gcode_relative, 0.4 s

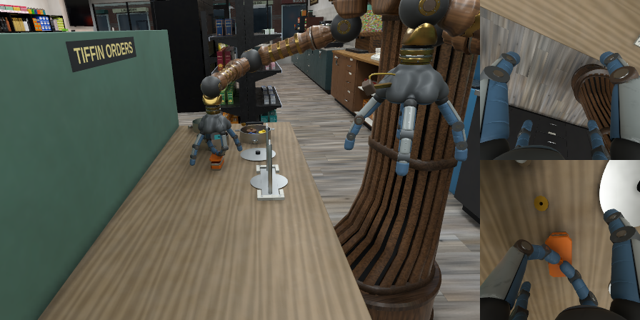R 694 -143 53, 0 -1 -100, -38 92 -1, 7, tips 0 -13 162, 116 0 177, 0 13 162, -115 0 177. L 377 539 278, 0 0 -100, 79 -61 0, 195, tips 0 110 179, 110 0 179, 0 -110 179, -110 0 179. Base. Camera 863 1109 537, -19 -91 -38, -97 23 -5

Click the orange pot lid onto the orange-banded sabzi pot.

T1 G91 G1 X0.4 Y0.2 Z-4.4 A0.3 B-0.1 C0.0 S0.0
